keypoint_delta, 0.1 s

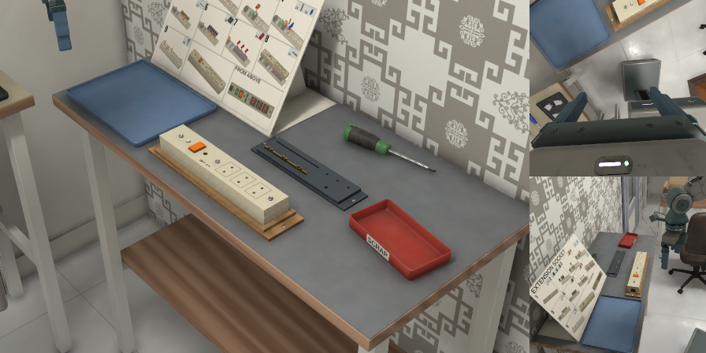R -366 655 1304, 0 100 0, 34 0 -94, 110. Base. Camera 951, -1 60 80, 100 1 0

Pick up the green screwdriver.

R500500500 B504500497
